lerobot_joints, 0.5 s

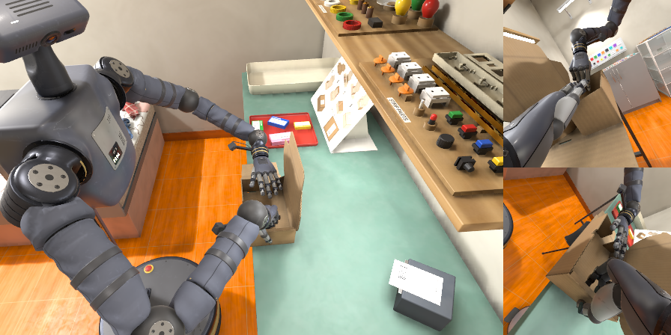R joints 49 40 -68 104 64 -56 -42, 499 -90 889, 31 -10 -94, -1 99 -11, 13, tips 15 27 123, 15 67 124, 6 44 71, -10 40 64, -21 39 57. L joints 39 41 -63 73 139 -55 -93, 488 104 855, -7 -59 -81, -17 80 -57, 28, tips 56 -104 75, 27 -144 97, 4 -150 107, -17 -145 97, -39 -123 86. Torso joints 763. Base. Camera 449 -629 1664, 2 74 -68, 100 -6 -4
{"right_j1.pos": 49.2, "right_j2.pos": 40.4, "right_j3.pos": -68.3, "right_j4.pos": 104.1, "right_j5.pos": 64.4, "right_j6.pos": -56.4, "right_j7.pos": -41.6, "right_grip.pos": 13, "right_thumb_x.pos": 15.3, "right_thumb_y.pos": 27.3, "right_thumb_z.pos": 123.4, "right_index_x.pos": 15.5, "right_index_y.pos": 66.5, "right_index_z.pos": 124.0, "right_middle_x.pos": 6.3, "right_middle_y.pos": 43.6, "right_middle_z.pos": 71.4, "right_ring_x.pos": -9.6, "right_ring_y.pos": 39.9, "right_ring_z.pos": 63.5, "right_little_x.pos": -20.9, "right_little_y.pos": 38.9, "right_little_z.pos": 57.2, "left_j1.pos": 38.6, "left_j2.pos": 41.3, "left_j3.pos": -63.3, "left_j4.pos": 73.4, "left_j5.pos": 139.4, "left_j6.pos": -54.8, "left_j7.pos": -93.1, "left_grip.pos": 29, "left_thumb_x.pos": 55.6, "left_thumb_y.pos": -103.8, "left_thumb_z.pos": 74.7, "left_index_x.pos": 27.0, "left_index_y.pos": -143.6, "left_index_z.pos": 96.7, "left_middle_x.pos": 4.3, "left_middle_y.pos": -149.7, "left_middle_z.pos": 106.6, "left_ring_x.pos": -17.2, "left_ring_y.pos": -144.7, "left_ring_z.pos": 97.5, "left_little_x.pos": -39.1, "left_little_y.pos": -122.6, "left_little_z.pos": 85.7, "t1.pos": 762.6, "forward.pos": 0.0, "left.pos": 0.0, "turn_left.pos": 0.0}

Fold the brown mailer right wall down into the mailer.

{"right_j1.pos": 49.7, "right_j2.pos": 39.3, "right_j3.pos": -69.4, "right_j4.pos": 103.3, "right_j5.pos": 62.1, "right_j6.pos": -57.9, "right_j7.pos": -40.7, "right_grip.pos": 0, "right_thumb_x.pos": 17.2, "right_thumb_y.pos": 40.5, "right_thumb_z.pos": 121.3, "right_index_x.pos": 16.9, "right_index_y.pos": 57.5, "right_index_z.pos": 123.3, "right_middle_x.pos": 6.3, "right_middle_y.pos": 43.8, "right_middle_z.pos": 66.3, "right_ring_x.pos": -9.5, "right_ring_y.pos": 41.0, "right_ring_z.pos": 59.3, "right_little_x.pos": -21.2, "right_little_y.pos": 40.7, "right_little_z.pos": 53.5, "left_j1.pos": 38.7, "left_j2.pos": 40.7, "left_j3.pos": -63.6, "left_j4.pos": 72.0, "left_j5.pos": 139.5, "left_j6.pos": -55.5, "left_j7.pos": -92.7, "left_grip.pos": 29, "left_thumb_x.pos": 55.4, "left_thumb_y.pos": -104.0, "left_thumb_z.pos": 74.6, "left_index_x.pos": 27.0, "left_index_y.pos": -142.9, "left_index_z.pos": 97.3, "left_middle_x.pos": 4.3, "left_middle_y.pos": -153.3, "left_middle_z.pos": 102.0, "left_ring_x.pos": -17.2, "left_ring_y.pos": -144.7, "left_ring_z.pos": 97.4, "left_little_x.pos": -40.2, "left_little_y.pos": -121.6, "left_little_z.pos": 86.7, "t1.pos": 762.1, "forward.pos": 0.0, "left.pos": 0.0, "turn_left.pos": 0.0}
